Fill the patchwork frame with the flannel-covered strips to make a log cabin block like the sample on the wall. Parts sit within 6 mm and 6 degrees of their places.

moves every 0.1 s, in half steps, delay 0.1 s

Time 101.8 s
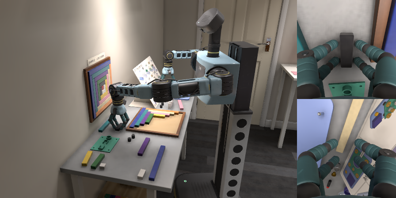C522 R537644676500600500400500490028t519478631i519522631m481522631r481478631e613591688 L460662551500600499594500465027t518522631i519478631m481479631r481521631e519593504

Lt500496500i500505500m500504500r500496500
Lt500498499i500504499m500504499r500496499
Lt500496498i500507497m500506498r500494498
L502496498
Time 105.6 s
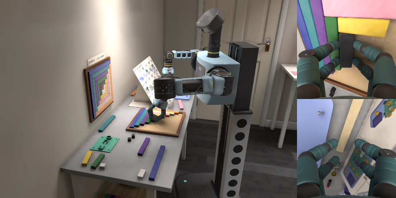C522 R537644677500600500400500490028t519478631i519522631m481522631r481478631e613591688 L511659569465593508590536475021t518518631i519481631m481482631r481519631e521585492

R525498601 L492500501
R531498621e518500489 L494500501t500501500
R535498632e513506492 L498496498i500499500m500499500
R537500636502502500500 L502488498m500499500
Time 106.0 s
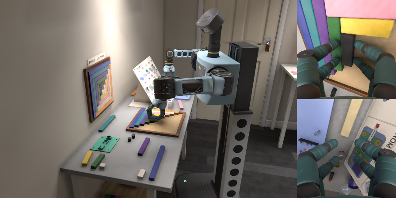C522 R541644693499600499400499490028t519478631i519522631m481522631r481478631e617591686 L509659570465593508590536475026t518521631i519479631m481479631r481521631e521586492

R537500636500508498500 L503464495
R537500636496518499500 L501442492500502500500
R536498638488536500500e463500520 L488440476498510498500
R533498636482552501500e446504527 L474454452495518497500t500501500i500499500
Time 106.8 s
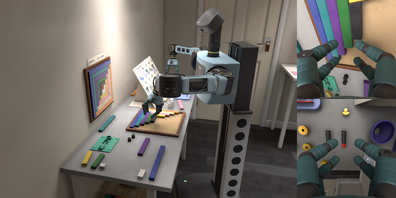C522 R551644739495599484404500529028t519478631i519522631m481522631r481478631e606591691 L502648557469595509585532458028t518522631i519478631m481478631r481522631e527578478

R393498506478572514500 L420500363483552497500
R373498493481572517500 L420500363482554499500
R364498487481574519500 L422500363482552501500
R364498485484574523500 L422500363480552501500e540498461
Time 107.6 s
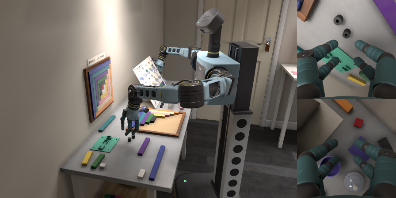C522 R510644740457588481460500592028t519478631i519522631m481522631r481478631e588591695 L475648510476597507543517411028t518522631i519478631m481478631r481523631e544579456

R404534486497536517500 L422500363483552509500
R436548491 L422500363484552511500e494506503
R468546493499508504500 L422498365484550513500
R487534496500504502500 L426500373484548513500
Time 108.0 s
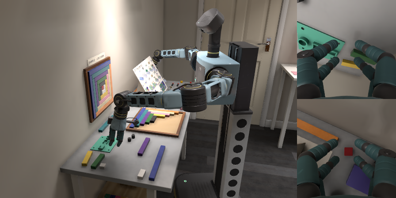C522 R492649738445583491483500599028t519478631i519522631m481522631r481478631e581590696 L461648486474596506513509401028t518522631i519478631m481478631r481523631e545582455

R497518496 L439508393488540510500
L454520419491530510500
L474532452495518507500
L488540478
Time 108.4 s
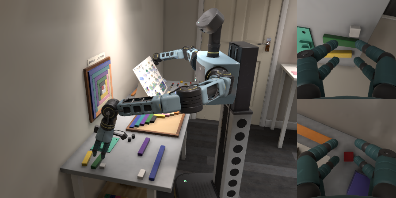C522 R490654737444583492485500599028t519478631i519522631m481522631r481478631e579590695 L449649466470595506487503401028t518522631i519478631m481478631r481523631e542584457

L497532494
L500518500
L500506502
L502502502498500500500
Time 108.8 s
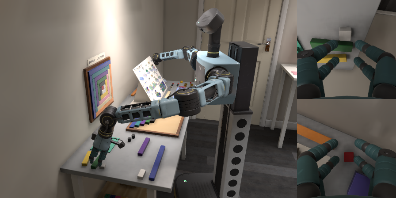C522 R490654737444583492485500599028t519478631i519522631m481522631r481478631e579590695 L448655463468595506484501401028t518522631i519478631m481478631r481523631e540588459

R502498500
hold
hold
hold
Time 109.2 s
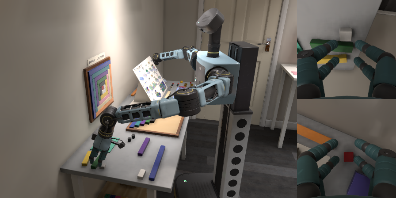C522 R490654737444583492485500599028t519478631i519522631m481522631r481478631e579590695 L448655463468595505484500401028t518522631i519478631m481478631r481523631e540588459

hold
R501498496
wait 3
L502508500
L502520500500502500500
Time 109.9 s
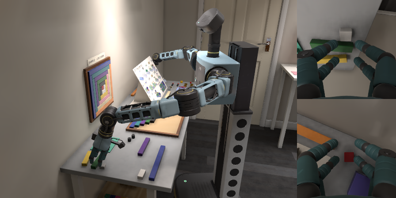C522 R490654737444583492485500599028t519478631i519522631m481522631r481478631e579590695 L448655463468595505484500401028t518522631i519478631m481478631r481523631e540588459

L504528499
R502496498 L504528499
L502518500
hold
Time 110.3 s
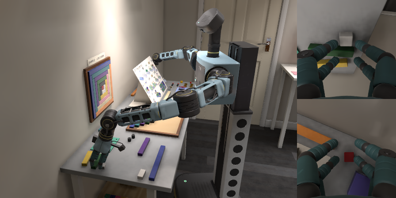C522 R490654737444583492485500599028t519478631i519522631m481522631r481478631e579590695 L448659464469595506483500402028t518522631i519478631m481478631r481523631e540589459

hold
Lm500499500
hold
Lt500496500i500505500m500504500r500495500
hold
Lt500496500r500495500
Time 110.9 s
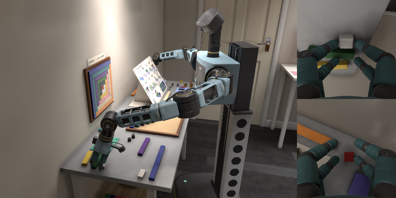C522 R490654737444583492485500599028t519478631i519522631m481522631r481478631e579590695 L448660464468595506483500402027t518521631i519478631m481479631r481522631e540590459

Lt500496500i500504500m500504500r500496500
R502498498 Lt500499500i500503500m500501500r500498500
Lt500497499i500507498m500505499r500495498
L502500498
L502488498t500495498i500508497r500495498
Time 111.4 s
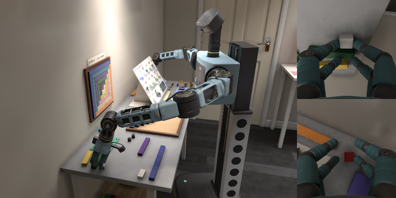C522 R490654737444583492485500599028t519478631i519522631m481522631r481478631e579590695 L448660464468595506483500402020t518518631i519482631m481483631r481516631e540590459

L502472498t500496499i500506498r500498500
L504444501500498502500e507472491
L510424510502496502500
L526430534504486499500
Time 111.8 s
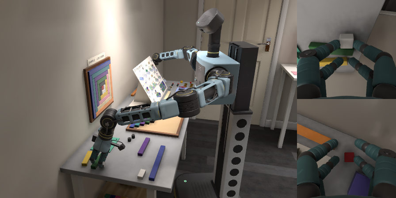C522 R490654737444583492485500599028t519478631i519522631m481522631r481478631e579589695 L448656464468595506483500401020t518518631i519482631m481487630r481512629e540588459

L545452561506476499500
L564476593510462498500
L580490612512454500500
L588496625514448500500e526482483
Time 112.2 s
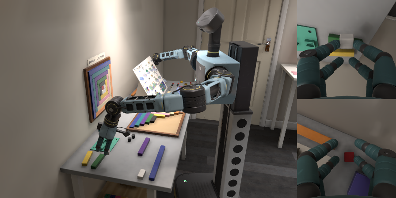C522 R490654737444583492485500599028t519478631i519522631m481522631r481478631e579589695 L454646473467594504496503400020t518518631i519482631m481487630r481512630e546582454

L593500628514448500500i500507498m500501500r500499500
L593500630514448500500t500495499m500502499r500498499
L593502630514448502500
L591502633513446504500
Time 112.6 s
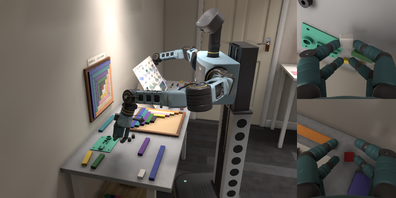C522 R490654737444583491485500599028t519478631i519522631m481522631r481478631e579590695 L469646495466594500527510404019t518518631i519482631m481487630r481511630e550580452

L591502633513446504500e457488534
L591500633513446506500e443488548
L593500630513448506500e432490566
L593500630512448508500e423496582
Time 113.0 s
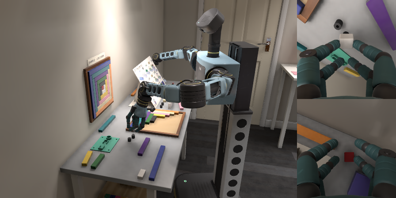C522 R490654737444583492485500599028t519478631i519522631m481522631r481478631e579590695 L484646518463593495555518419019t518518631i519482631m481488629r481510629e543578457

L593502630512448508500e416498605
L591500631510446509500
L591502629510446509500
L590500627508448511500
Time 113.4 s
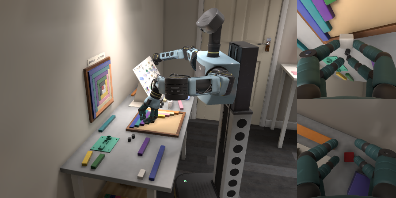C522 R490654737444583492485500599028t519478631i519522631m481522631r481478631e579590695 L500646541461591488577525441019t518518631i519482631m481488629r481510629e529578473

L587502621506450511500
L574506601506458509500e471520643
L555514574505470507500
L531526541503482504500
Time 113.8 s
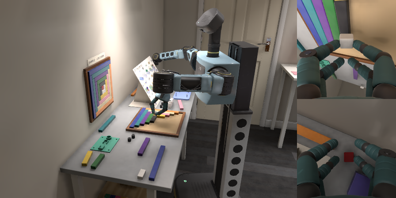C522 R490654737445583492485500599028t519478631i519522631m481522631r481478631e579590695 L514647562460589479589532468019t518518631i519482631m481488629r481510629e519581501

L515532518502492502500
L505526503t500497499i500506499m500498501r500502501
hold
L502504498i500506498
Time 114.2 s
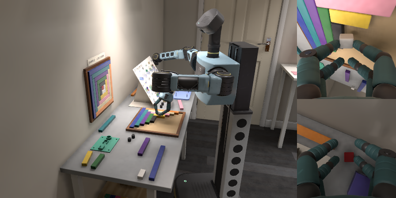C522 R490654737444583492485500599028t519478631i519522631m481522631r481478631e580590695 L518651568460589477591534475020t518518631i519482631m481488629r481510629e519584509

hold
hold
R500498500 L502504498504502499500
R498498502 L499510496506502499500
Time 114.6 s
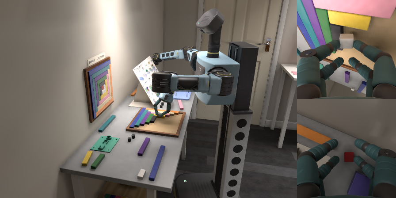C522 R490654737444583492485500599028t519478631i519522631m481522631r481478631e580590695 L518652568460589477591534475020t518518631i519482631m481487630r481512630e519585509

R497508505 L499520496
R497518507 L500528500
R499526504 L501526504
R500526502 L499518508
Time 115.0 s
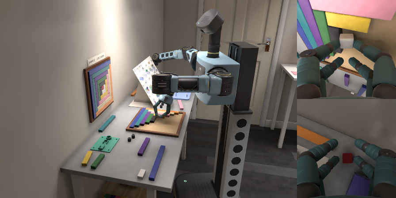C522 R489655738444583491485500599028t519478631i519522631m481522631r481478631e577590695 L517655568461590480591534475020t518518631i519482631m481487630r481512630e519586508

R502518500
hold
L502502500
hold
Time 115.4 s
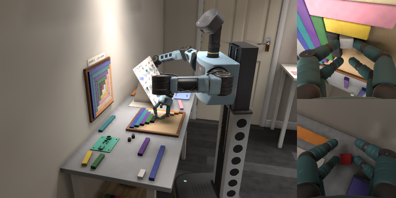C522 R489659739444583491485500599028t519478631i519522631m481522631r481478631e575590695 L517657569460590480591534475020t518518631i519482631m481487630r481512630e519587509

hold
R502498498 L502500498
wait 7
Rt500506500i500495500m500495500r500505500 Lt500497499i500504499
Lt500499500i500501500
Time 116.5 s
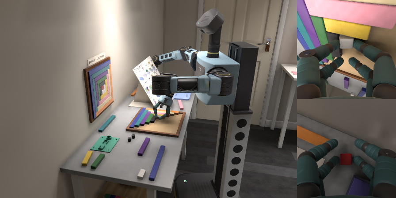C522 R489659739444583492485500599028t519478631i519522631m481522631r481478631e575590695 L517657569460590480591534475020t518518631i519482631m481487630r481512630e519587509

Rt500506500i500495500m500495500r500505500 Lt500501500i500499500m500499500r500501500
Rt500501499i500498499m500498499r500502499 Lt500504500i500496500m500496500r500504500
Rt500503498i500495498m500494498r500506498 Lt500504500i500496500m500495500r500505500
hold
